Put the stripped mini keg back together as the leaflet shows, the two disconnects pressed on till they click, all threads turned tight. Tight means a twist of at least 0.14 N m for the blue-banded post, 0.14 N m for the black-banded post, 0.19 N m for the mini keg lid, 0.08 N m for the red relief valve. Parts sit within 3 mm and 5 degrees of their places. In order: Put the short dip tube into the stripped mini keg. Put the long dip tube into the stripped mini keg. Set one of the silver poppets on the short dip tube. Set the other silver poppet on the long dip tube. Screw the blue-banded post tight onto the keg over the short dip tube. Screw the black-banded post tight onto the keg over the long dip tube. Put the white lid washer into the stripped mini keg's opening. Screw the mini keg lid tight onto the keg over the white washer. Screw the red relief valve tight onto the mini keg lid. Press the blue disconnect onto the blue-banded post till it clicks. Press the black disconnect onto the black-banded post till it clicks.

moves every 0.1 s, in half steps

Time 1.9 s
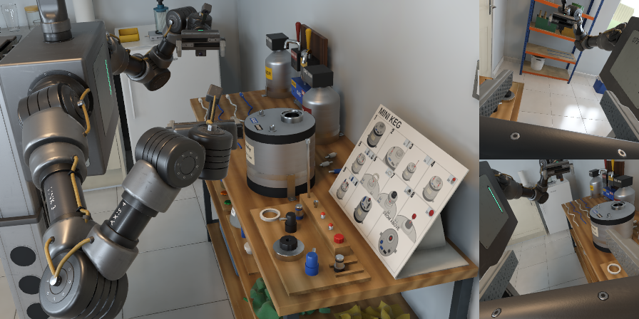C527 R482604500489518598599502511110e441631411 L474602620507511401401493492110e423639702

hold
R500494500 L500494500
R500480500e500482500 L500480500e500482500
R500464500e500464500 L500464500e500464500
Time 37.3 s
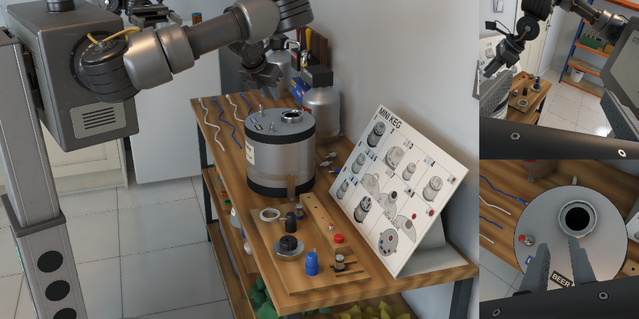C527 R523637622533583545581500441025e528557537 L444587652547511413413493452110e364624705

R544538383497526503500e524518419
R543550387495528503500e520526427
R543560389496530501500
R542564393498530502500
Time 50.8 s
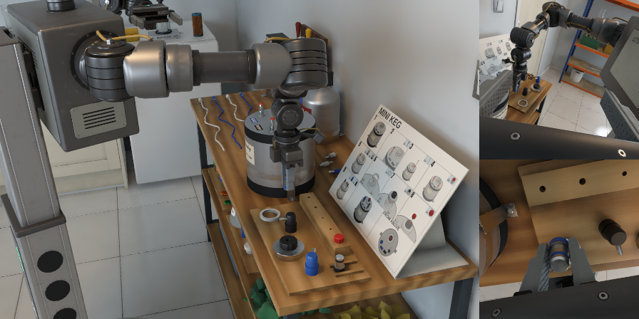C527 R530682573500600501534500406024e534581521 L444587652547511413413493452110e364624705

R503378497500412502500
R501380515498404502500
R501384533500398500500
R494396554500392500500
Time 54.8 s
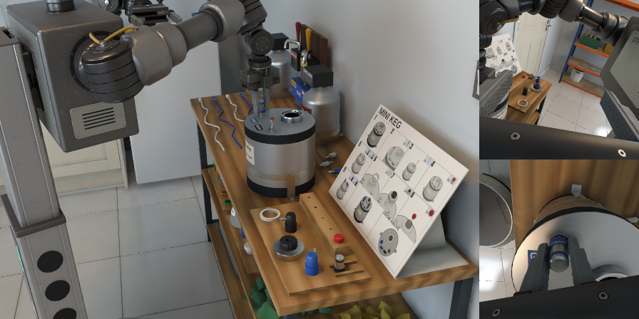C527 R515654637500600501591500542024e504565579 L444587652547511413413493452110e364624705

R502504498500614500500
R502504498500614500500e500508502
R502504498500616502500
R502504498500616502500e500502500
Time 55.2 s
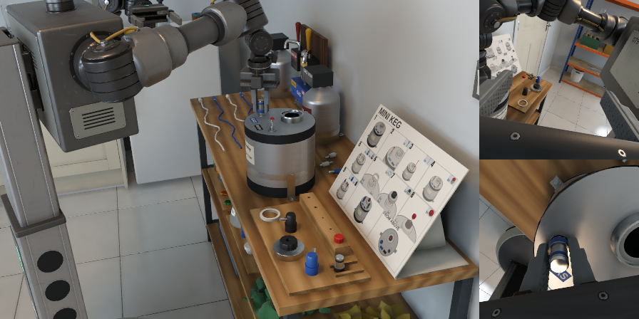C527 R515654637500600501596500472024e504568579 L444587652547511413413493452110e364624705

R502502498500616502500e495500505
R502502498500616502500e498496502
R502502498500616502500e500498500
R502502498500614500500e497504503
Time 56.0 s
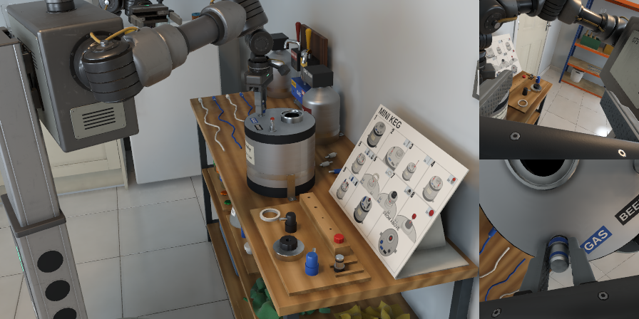C527 R515654638500600501454501411024e504568579 L444587652547511413413493452110e364624705

R502502498500614500500e497504503
R502502498500614502500e500500500
R502500498500614502500e498496502
R502500498500614502500e498496502
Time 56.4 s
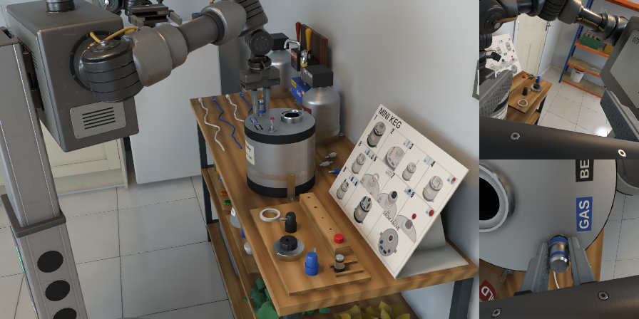C527 R515654638500600501404500473024e504568579 L444587652547511413413493452110e364624705

R502500498500614502500e500500500
R502500498500616502500e497504503
R502500498500616502500e497504503
R502500498500612502500
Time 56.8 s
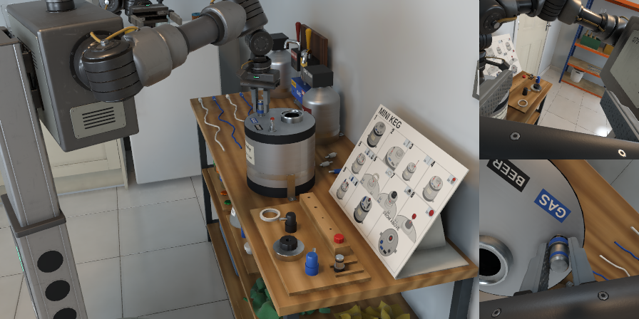C527 R515654638500600500415500552024e504568579 L444587652547511413413493452110e364624705

R502500498500598502500
R502500498500574500500
R500500498500542500500
R500500498500516500500
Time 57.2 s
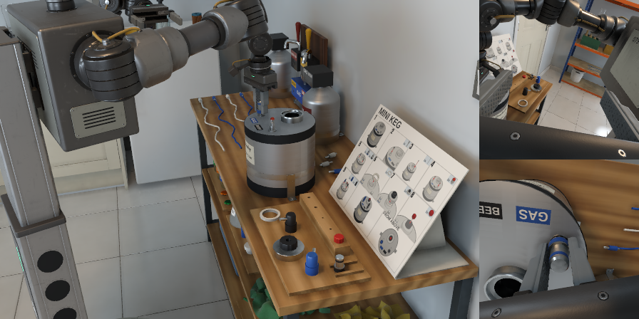C527 R515654638500600500446500584024e505571579 L444587652547511413413493452110e364623705

hold
hold
R500500498500500500510
hold
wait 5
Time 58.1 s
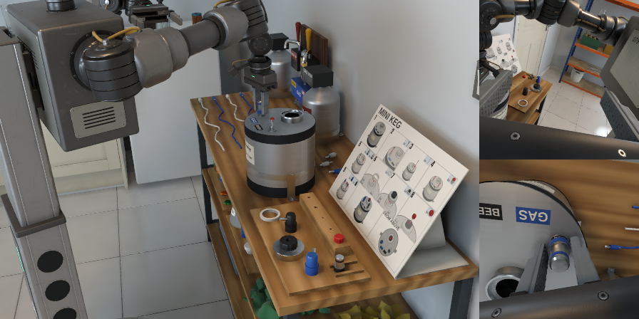C527 R515654637500600500447500585029e505571579 L444587652547511413413493452110e364623705

hold
R500500500500490500500
R500500502500450500500e498482500
R500498502500404500500
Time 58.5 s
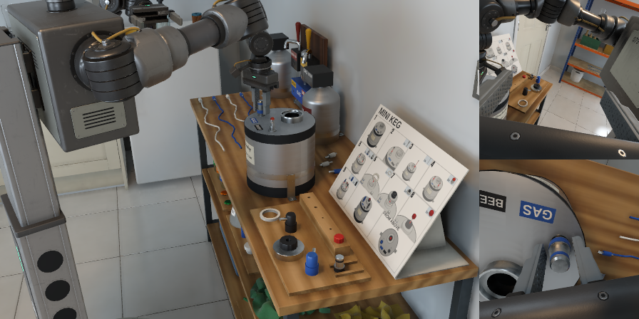C527 R515654637500600500428500569034e504570579 L444587652547511413413493452110e364624705

R500498500500380500500
R500498498500378500500
R500500498500378500500e494468499
R500498500500376500500
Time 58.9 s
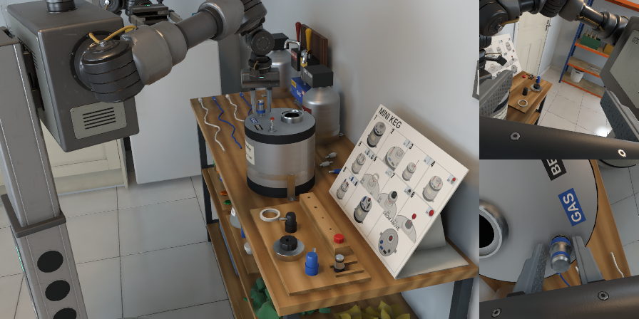C527 R515654637500600500400500500034e503564579 L444587652547511413413493452110e364624705

R498500500500374500500e494482501
R498500500502376500500e500494498
R502498498502378500500e502500498
R502498498500378500500e500500500
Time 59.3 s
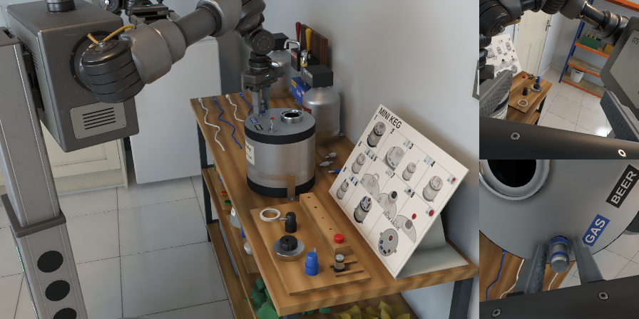C527 R515654637500600500438500421034e502562579 L444587652547511413413493452110e364624705

R500500500500376498500e500500500
R498500500500376498500e500500500
R500500500500374500500e500502500
R500500500500376500500e500502500
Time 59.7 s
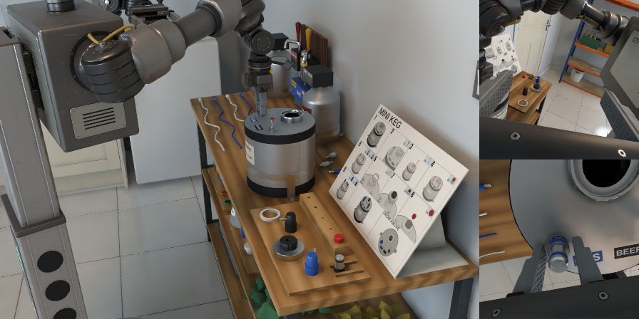C527 R515654637500600500535500406034e502562580 L444587652547511413413493452110e364624705

R500500500502376500500e502500498
R500498500502378500500e502500498
R500498500500378500500e500498498
R500500500500376500500e498500502
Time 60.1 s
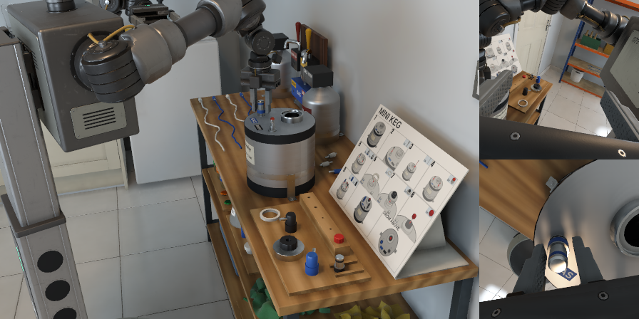C527 R515654637500600500595500467034e502562580 L444587652547511413413493452110e364624705

R500500500500376500500e500498498
R500500500500380500500e500496498
R500500498500400500500e500500500
R500500498500426500466
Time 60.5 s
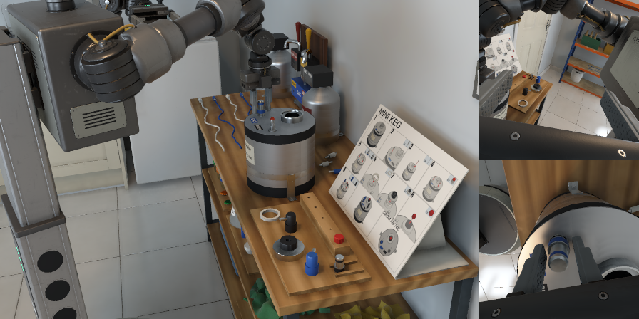C527 R515654637500600500593500538034e502562580 L444587652547511413413493452110e364623705

R500500498500460500500
R500498500
hold
R500498502502508500500
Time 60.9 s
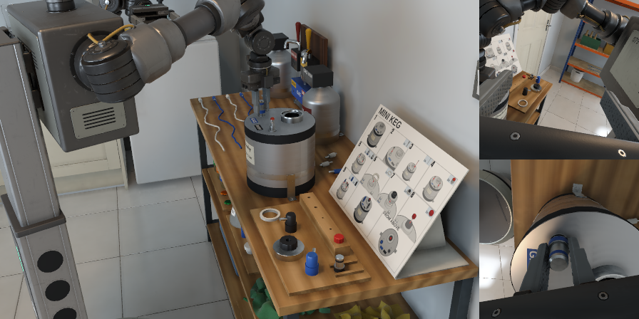C527 R515654637500600500585500553024e502561580 L444587652547511413413493452110e364624705

R500500502502550500500
R500500502500594500500
R502500502500618500500
R502500502500624500500
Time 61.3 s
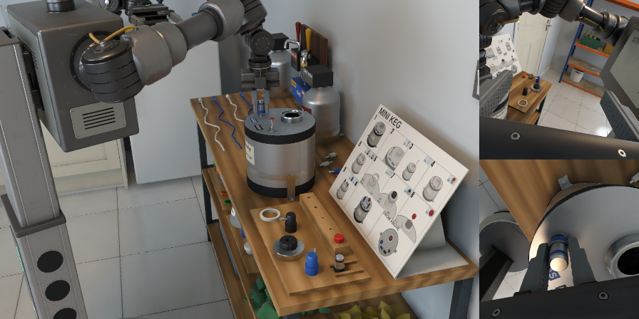C527 R515654637500600500599500490024e503565579 L444587652547511413413493452110e364624705

R502500500500624500500
R502500500500624500500e505508497
R504500501500624500500e500500500
R504500501500624500500e500500500
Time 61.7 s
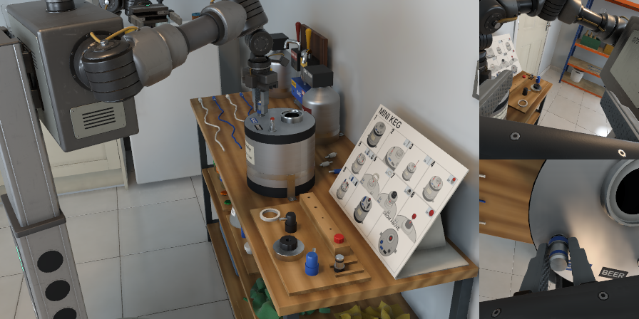C527 R515654637500600500564500423024e504568579 L444587652547511413413493452110e364624705

R504500501500624500500e500502500
R504500501500626500500e500500500
R504500499500624500500e498496502
R504500499500624502500e498496502
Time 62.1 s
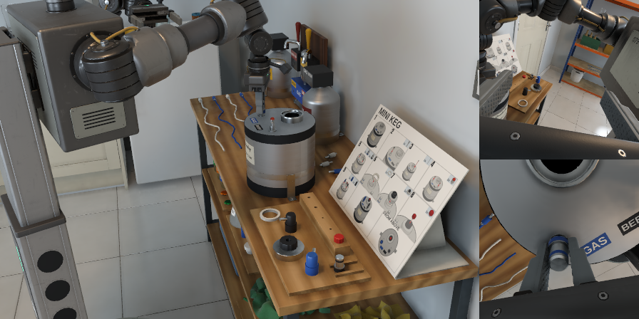C527 R514654638500600501470501404024e504568579 L444587652547511413413493452110e364624705

R504500499500626502500e500500500
R504500499500626500500e500500500
R505500497498626500500e500500500
R503500497498624502500e502504498
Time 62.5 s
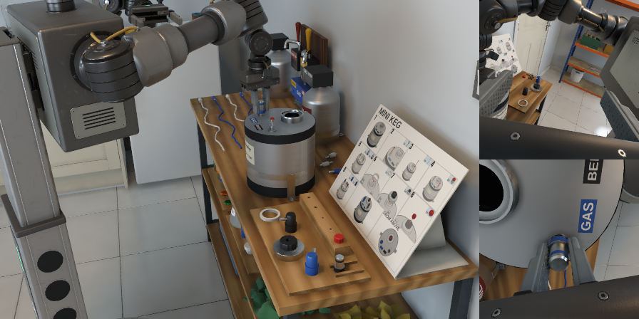C527 R515654638500600501412500453024e504568579 L444587652547511413413493452110e364624705

R503500497498624502500e500502500
R503500497500624502500e500500500
R501500496500624502500e500498500
R501500496500622502500
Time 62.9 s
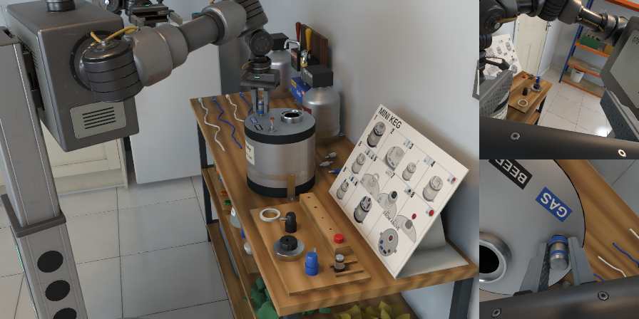C527 R515654638500600501413500549024e504568579 L444587652547511413413493452110e364624705

R501500496500604502500e502508498
R501500496500582502500
R500500498500546502500
hold
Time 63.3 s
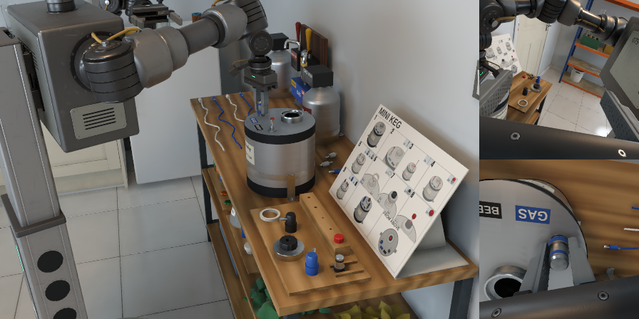C527 R515654638500600500446500584024e504570579 L444587652547511413413493452110e365624705

hold
hold
R498500498500500500510
hold
hold
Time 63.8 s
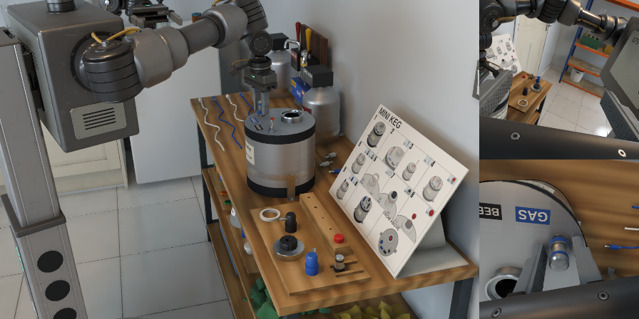C527 R515654638500600500447500585033e504570579 L444587652547511413413493452110e365624705

hold
R500498500500492500500
R500500500500450500500
R500500500500404500500
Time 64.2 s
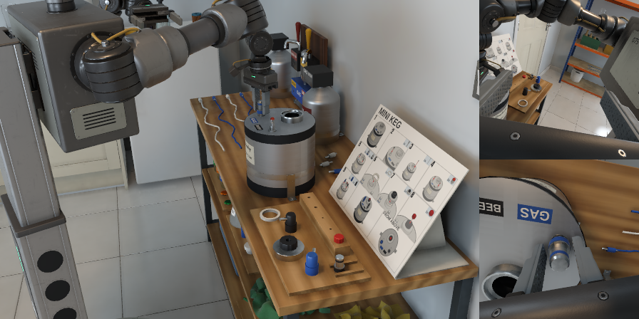C527 R515654637500600500435500576034e504569579 L444587652547511413413493452110e365624705

R500498500500380500500
R500498500500376500500
R500500500500376500500e492468500
R500500500502378500500
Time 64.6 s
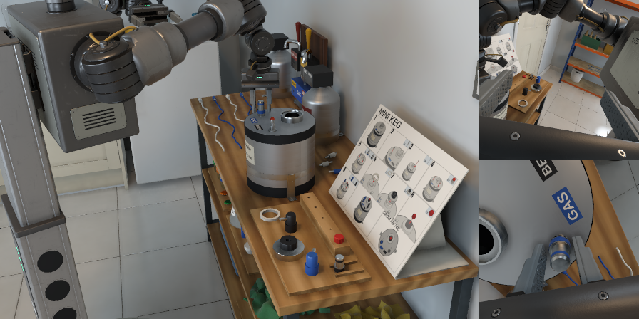C527 R515654638500600500400500499034e503564580 L444587652547511413413493452110e365624705

R500498498500376500500e498486498
R500500498500376500500e503500497
R500500500500376500500e502504498
R500500500502374500500
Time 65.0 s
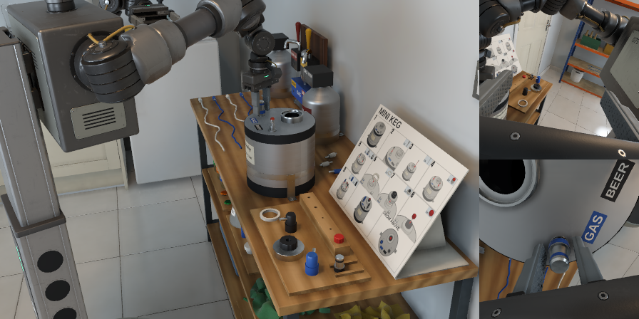C527 R515654637500600500438500421034e502562580 L444587652547511413413493452110e364624705

R500500500502376500500e500498500
R500498500500378498500e500502500
R500500500500378498500e500502500
R500500500500376500500e500498498
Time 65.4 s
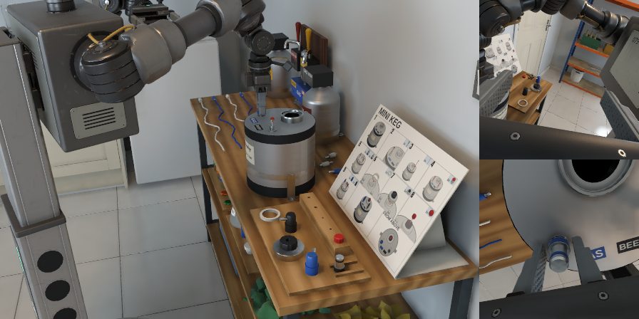C527 R515654637500600500523500403034e502562580 L444587652547511413413493452110e364624705

R500500498500376500500e500500500
R500498500500374500500e500502500
R500500500500376500500e500502500
R500500500502376500500e500498500
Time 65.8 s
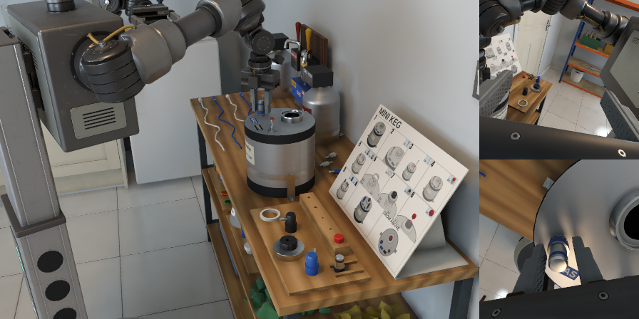C527 R515654637500600500585500448034e502562580 L444587652547511413413493452110e364624705

R500500500502376500500e500494498
R500498498500380500500e503500497
R500500498500400500500
R500500500500428500466e502504498
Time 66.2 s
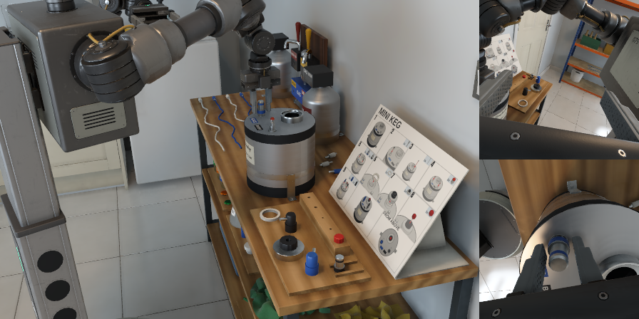C527 R515654637500600500592500538034e502562580 L444587652547511413413493452110e364624705

R500500500500460500500
hold
hold
R502500500500508500500
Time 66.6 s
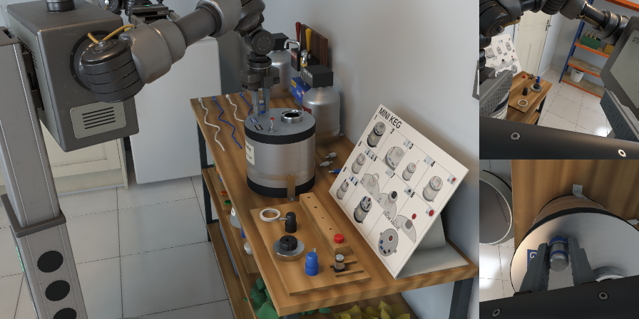C527 R515654637500600500584500554024e502562580 L444587652547511413413493452110e364624705

R502500500500550500500
R502500500500596500500
R502500500500618500500
R502500500500624500500
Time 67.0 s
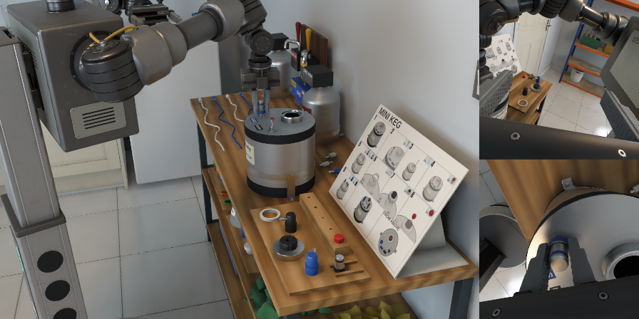C527 R515654637500600500600500502024e504566579 L444587652547511413413493452110e364624705

R502500500500624500500e504518499
R502500498500626500500e502506498
R502500498500624500500e498496502
R502500498498624500500e498498502
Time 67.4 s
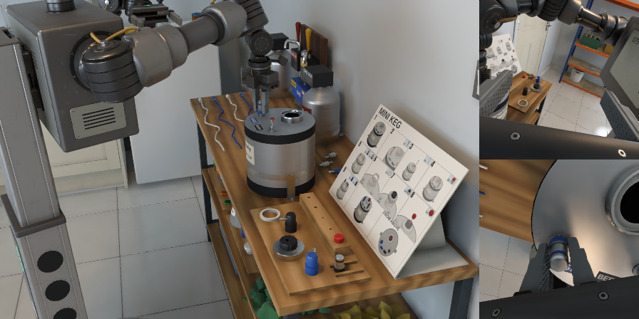C527 R515654637500600501564500423024e504568579 L444587652547511413413493452110e364624705

R502500498500624502500e497504503
R502500498500622502500e497504503
R502500498498624500500e500500500
R502500498498624500500e500500500
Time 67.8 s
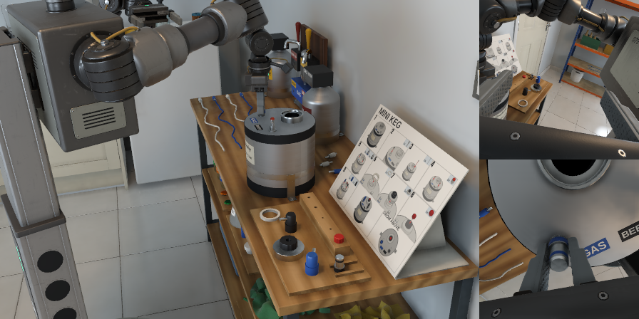C527 R515654638500600501480501402024e504568579 L444587652547511413413493452110e364624705

R502500498498622500500e498498502
R502500498498624500500e498496502
R502500498498624502500e498496502
R502500498498624502500e497504503
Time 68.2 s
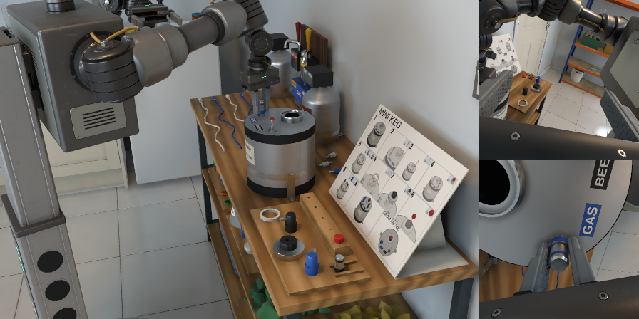C527 R515654638500600501411500454024e504568579 L444587652547511413413493452110e364624705

R502500498498622502500e497504503
R502500498500622500500e500500500
R502500498500622500500e500500500
R502500498500622502500
